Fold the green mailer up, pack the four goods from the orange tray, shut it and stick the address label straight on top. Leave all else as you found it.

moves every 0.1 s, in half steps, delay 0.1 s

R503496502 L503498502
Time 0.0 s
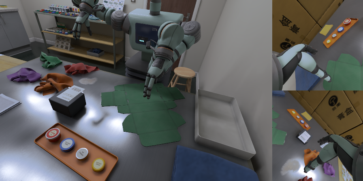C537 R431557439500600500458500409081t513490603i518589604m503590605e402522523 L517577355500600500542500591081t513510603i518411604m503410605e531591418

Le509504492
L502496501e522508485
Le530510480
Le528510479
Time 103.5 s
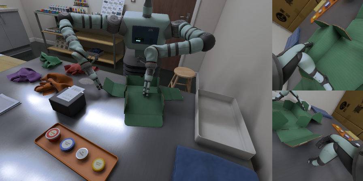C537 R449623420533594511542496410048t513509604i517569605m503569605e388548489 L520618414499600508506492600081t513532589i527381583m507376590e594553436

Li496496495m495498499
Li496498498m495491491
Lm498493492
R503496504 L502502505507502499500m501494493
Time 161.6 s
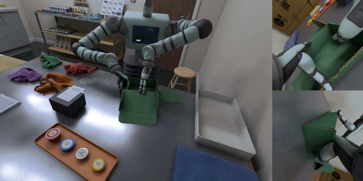C537 R485625413492571430600503492004t509529603i517546602m503546604e403592481 L515618419500600507513493599081t513532589i523376577m503367580e584537436

R499504497m501490495
Rt507532483
Ri499488494
hold
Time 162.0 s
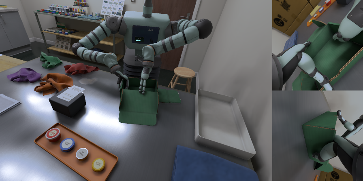C537 R484625413492570429600503492003t510530603i517545603m504546604e402593482 L515618419500600507513493599081t513532589i523376577m503367581e584537436

hold
R499508497t506528486i500491495m501492495
R499512497499494497500t505524489i500494497m501493496
R498518495502494497500t504521491i500496498m500494497
R498520495505496496500t504519493i500497499m499495498
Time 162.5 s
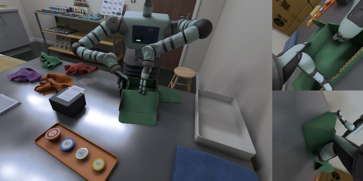C537 R485625413493572431600503493004t509529603i517545602m504545604e402592481 L515618419500600507513493599081t513532589i523376577m503367581e584537436

R498522495t505518494i500498500m499496499
R498524495493496496500t506517495i500499500
R497526496488496498500t506516495
R497528496489496499500m501497499
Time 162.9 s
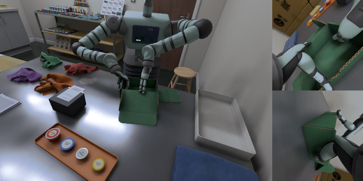C537 R485625413493571430600502492005t508528604i517546603m503545604e403592481 L515618419500600507513493599081t513532589i523376577m504367581e584537436

R496528495489494499500t506516495
Ri500501500
hold
hold
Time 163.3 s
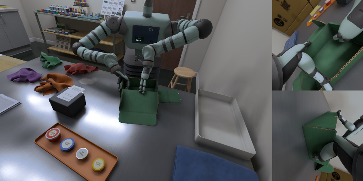C537 R485625413492571430600503493006t508528604i517547603m504545604e403592481 L515618419500600507513493599081t513532589i523376577m504367580e584537436

R497524494t506522491i500495498m500495497
R497516494t508532484i500488495m500491495
R497510494t508533483i500488494
R498506495t508534482i499487494m501490495
R497504496i498488494
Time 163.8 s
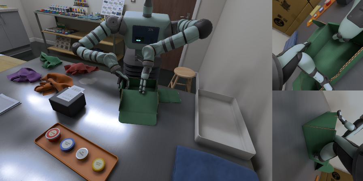C537 R485625413492571430600503493003t510529604i519545602m503545604e402592481 L515618419500600507513493599081t513532589i523376577m503367581e584537436

hold
Rm500489494
Ri501487493
hold
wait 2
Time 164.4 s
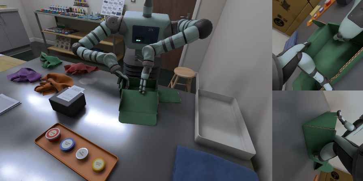C537 R485625413493570429600503493003t510529604i515545602m505545605e402592482 L515618419500600507513493599081t513532589i523376578m503367581e584537436

L503522504
L502522501
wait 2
Rt505531485i502489495
R497512496t504527488i502492496m499491495
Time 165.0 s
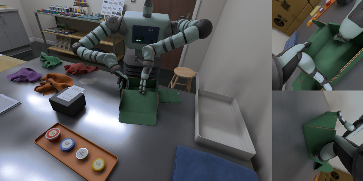C537 R485625413493570429600503493003t510529604i516545602m505545605e402592482 L515618419500600507513493599081t513532589i523377578m503368581e584537436

R497518496t504523490i502494498m499492496
R497522496495496497500t505522491i500496498m499494497
R497524496t505520493i500497499
R497526496t505519493i499498499m500495498
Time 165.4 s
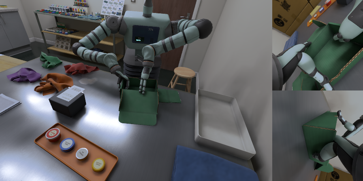C537 R485625413493570429600503492004t509528604i518545602m504545604e403593482 L515618419500600507513493599081t513532589i523377578m503368581e584537436

Rt505518494
Ri500499499
R497526494t506517495i500499500m500496498 L502522501
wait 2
R497516494t503509498i500499500m500498499 L502482501
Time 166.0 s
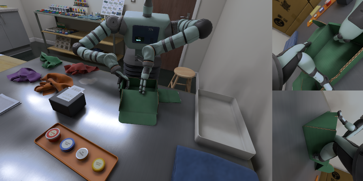C537 R485625413492571430600503492005t508528604i517546603m504545605e403593481 L515618419500600507513493599081t513532589i523377578m504368581e584537436

R496510495t500500499i500500499m500500501 L504442500
R497506496t500499500i500501500m500501500 L517422498510500499500i499498498m500499499
Rt500498500i500502500m500501500 L536418497501500503500i499493492m501493492
R499508497t500498500i500502500m500502499 L545444498497500505500m500493492
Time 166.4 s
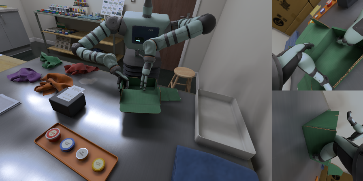C537 R484625413494570429600502494008t508527604i517547603m504547605e402592482 L518606418501599511513489599081t513532589i523384586m503376590e591527440

Rt500497500i500503500m500502500 L527478497i500498497m500497497
Rt502492500i500510501m500511500
Rt504492500i500510502 L498500499500500500500m500500501
Rt505493500
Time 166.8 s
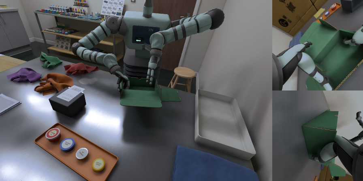C537 R485625413495570428600502494019t509522604i517553603m504553605e402592482 L523601418498599510513490599081t513532589i522380581m504370585e596526441

Rt503499500
R500498500500500500500i500501501 L500498500
Rt500502500 L500498500
hold
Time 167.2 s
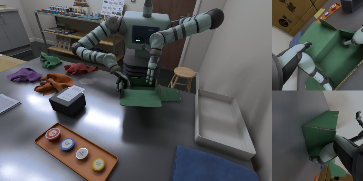C537 R485625413494571429600502494028t513518604i517558605m504558605e402592482 L523601418498600510513491599081t513532589i522380581m504371586e596526441

hold
hold
R503500504499502502500 L529488498493500505500
R503498502502504501500 L558476491485500510500
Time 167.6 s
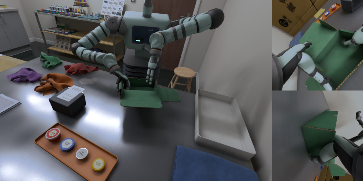C537 R484625413494570429600502494027t513519604i517558605m504558605e402592482 L523600417498600509513492599081t513532589i522380581m504371586e599525443

R505482503513500498500 L576470488483500514500
R504462505524498495500 L586470486485500514500
R503454504529498493500 L590478482487498511500
R502454505529498493500 L590492479487498507500
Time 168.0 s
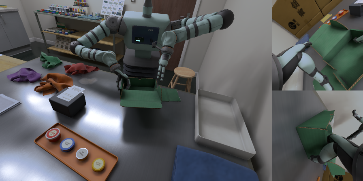C537 R485620414496579438600500494027t513519604i517558605m504558605e401583476 L540594414488599497513505599081t513532589i522380581m504371586e621527454

R501456507529498493500 L584512476490496501500
R501460507532498493500 L581530474492494498500
R502462505532498493500 L580536472493492496500e539524533
R506464506529500493500 L580538472493492496500e529516530
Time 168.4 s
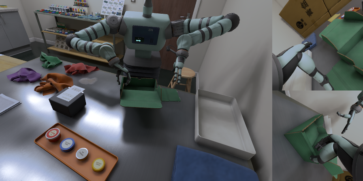C537 R485611415501591458600497495027t513519604i517558605m504558605e400573471 L559598408487598489510513599081t513532589i522380581m504371586e633532464

R518474505524510495500 L579538473493492496500
R530484503520522497500 L574534475493492496500
R536490502519528499500 L545520486
R536492502516530500500
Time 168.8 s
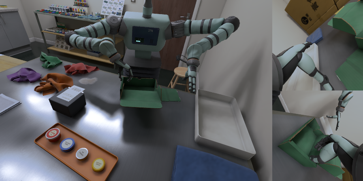C537 R490607416500597475598495483027t513519604i517558605m504558605e405569465 L576606402490598484505517598081t513532589i522380581m504371586e638536470

R531496502514530499500 L499498502
R525500500513530498500
R521504500511532497500
R518506501509532496500
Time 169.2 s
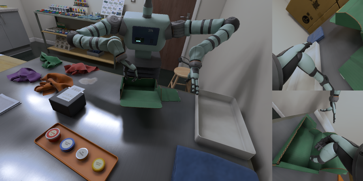C537 R497607416496599487592498460027t513519604i517558605m504558605e410569459 L576606402490598483505517598081t513532589i522380581m504371586e638536470

R513508501507532495500
R511512501506534497500
R508514502506534497500
R508514502505532496500
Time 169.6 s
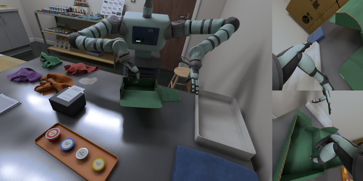C537 R500610416496600494578499438027t513519604i517558605m504558605e413570457 L576606402490598483505517598081t513532589i522380581m504371586e638536470

R506516501502532497500
R504520500502534497500
R506526501505534496500
R506534501505532496500
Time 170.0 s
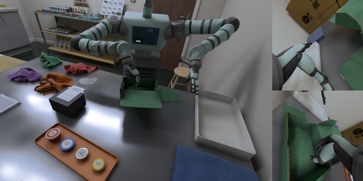C537 R501614416498600497560499420027t513519604i517558605m504558605e417574456 L576606402490598483505517598081t513532589i522380581m504371586e638536470

R503554502501524498500
R502568501501516498500
R499552502
R499526502
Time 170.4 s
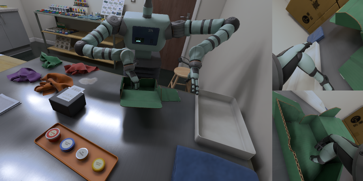C537 R502627416500600500546500411027t513519604i517558605m504558605e419583457 L576606402490598483505517598081t513532589i522380581m504371586e638536470

R498516503
R498520503
R499522502i501501500
Rt500500501
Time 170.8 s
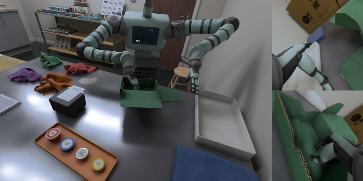C537 R502628416500600499546499411026t512520604i517559605m504558605e420584458 L576606402490598483505517598081t513532589i522380581m504371586e638536470

Rt500502500i501499500
Rt501506499i500495499m500498499
Rt501511498i500492499m500496499
Rt501513497i500491498
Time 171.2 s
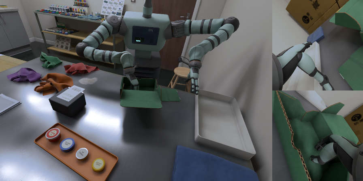C537 R502628416500600500546500411026t512519604i517558605m504557604e420584457 L576606402490598483505517598081t513532589i522380581m504371586e638536469

Rt502514497 L498496499
Rt501510498i500493499 L497494498
Rt500501500i500497500m500501500
Rt499489503i500504502m499506502
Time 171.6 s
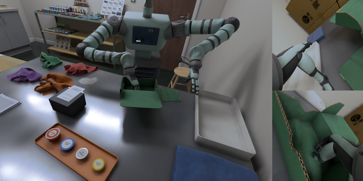C537 R503629415501600498546498411010t514531601i517555603m504554603e420584458 L576606401490598483505517598081t513532589i522380581m504371586e638536469

Ri501505502m499507502
Rt499487503i501505502m499507502
Rt499486503i501505502m500506502 Li500501501
Rt499485503i501505502m500506502 Lt500496504i499507508m500505505
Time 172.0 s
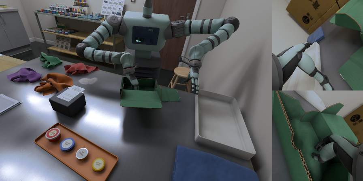C537 R502628416501600498546498411017t514528602i517557604m503558604e419584458 L576606402490598483505517598081t513532589i522380581m504371586e638536469

R497520505t499484503i501505502 Lt501490509i497517516m500515512
Rt498484503m500505502 Lt500483512i496524519m500528517
Rt499483502i501506502 Lt500483510i496524515m500530514
Rt499483502 Lt500488507i498517509m500525508
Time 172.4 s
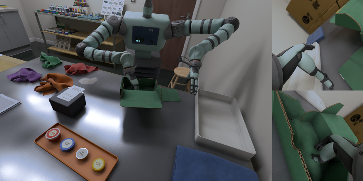C537 R502628416501600498546498411021t513524604i518557605m503560605e419584458 L576606402490598483505517598081t513520598i519398598m504391600e638536469

Rt499483502i501506502
Rt499484502
Ri501507501m500503501 Lt499499500
Rt500486501m500502501
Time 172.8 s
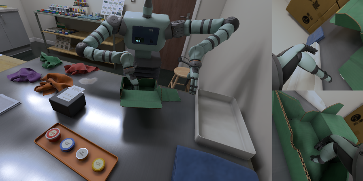C537 R502628416500600499546499411029t512518605i518558606m503561606e420584458 L576606402490598483505517598081t513511603i518410604m504410605e638536469

Ri501507501m500501501 Le510524503
Rt501488501m500500501e502512508 Le514542508
Rt501489501i500506501 Le513542510
Rt501490501 Le513542510
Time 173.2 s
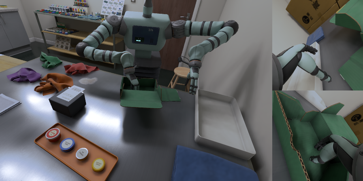C537 R503628416500600499546499411030t512517605i518559606m503560606e420583458 L576606402490598483505517598081t512510603i518410604m504410605e640542471

Ri500507500m500500501 Le511546509
Rt501491500m500499500 Le509546508
Ri500505500 Le508546507
Rt502492501 Le507548508
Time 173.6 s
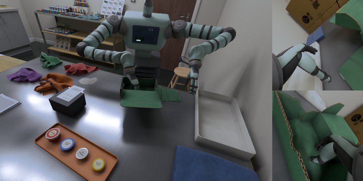C537 R503628416500600499546499411032t512517605i518562606m503560606e420583458 L576606402490598484505517598081t512510603i518410604m504410605e642550472

Rt502493501i500502500
Rt502494501i500501500m500499500 Le503518504
hold
Rt503495501m500498500
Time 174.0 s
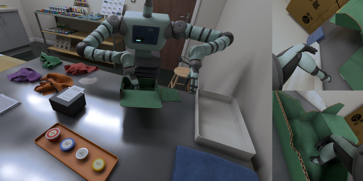C537 R503628416500600499546500411032t512517605i518562606m503560606e420583458 L576606402490598483505517598081t512510603i518410604m504410605e643557474

Ri499499500
Rt503496501i499498500
hold
Rt503497501i500497500m500497500
Rt504498501
Ri500496500 L497520505500498500500
Rt504499501i500495500 L498554512500496500500
Rm501500499 L498574515500494500500
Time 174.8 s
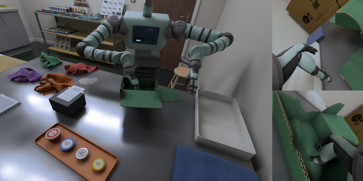C537 R503628416500600499546500411030t512518605i518562606m503558605e420583458 L576610403490598483504517598081t512510603i518410604m504410605e643561474

Ri499493499m500501500 L499580518498492499500
Rt504500500 L499562513
Ri499492498 L499534506
Rt505500500m500501500 L497518501
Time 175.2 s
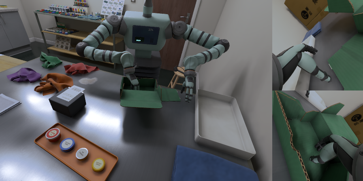C537 R502628416500600500546500411029t512518605i517560606m503558605e420583458 L576625406491598482500518598081t512510603i518410604m504410605e642570475

Rt505501501 L498516499
Rt505501501i500501500 L496512500e497502494
Ri501503501 L494502499e495502493
Ri501504501 L488500498501500507500e500504500
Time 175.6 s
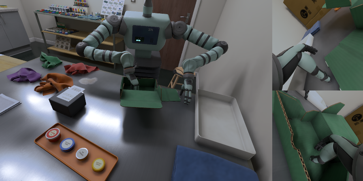C537 R502628416499600500546500411026t512519604i517555604m503559605e420583458 L576627406491598482500518598081t512511603i518410604m504410605e642571474

L482500499500504521500t502500500
Rt505501501 L479500500499506530500
Ri500503501 L479502500500504532500t503499501
L482502499500504525500t506499501
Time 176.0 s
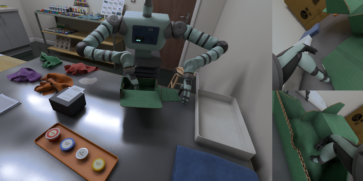C537 R502628416499600500546500411027t512519605i518557605m503559605e420583458 L572627406476595483500518598081t507511602i518410604m504410605e643571477

Lt511499501
L492502498498500512500t514499501
Rt506501500i500503500 L494500499498502524500t517498501
Ri500504500 L498498499498502531500t517497502
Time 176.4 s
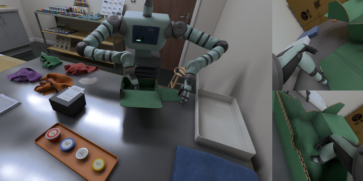C537 R502628416499600500546500411026t512519605i518557605m503559605e420583458 L571627406463592484501517598081t502512601i518410604m504410605e644570479

Ri500504501 L497496498499502534500t517497502
Rt506502500i500504501 L495490497499502534500t518496502
L495486497498502531500t520495502
L492480498500500521500t522494502
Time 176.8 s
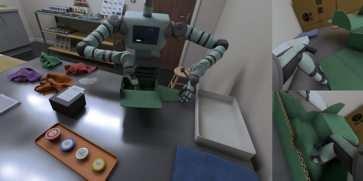C537 R502628416499600500546500411027t512519604i518558605m503559605e420583458 L572625406443581486501517598081t503511602i518410604m504410605e646570484

Rt507503500i500505501 L483474497t522494502
L474472497499496502500t522494502
L467470497t522495501
Rt507504500i501505501 L458476497t522496501
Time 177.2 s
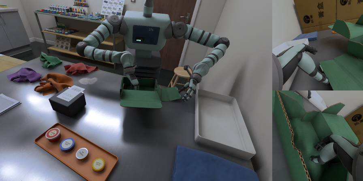C537 R502628416499600500546500411027t512519604i517558605m503559605e420583458 L570620406439578487501517598081t505511602i518410604m504410605e647566483

L451484498
L448496498t520496501
Rt508504501 L450514499t518496500
Ri501506502 L459512500t506497500
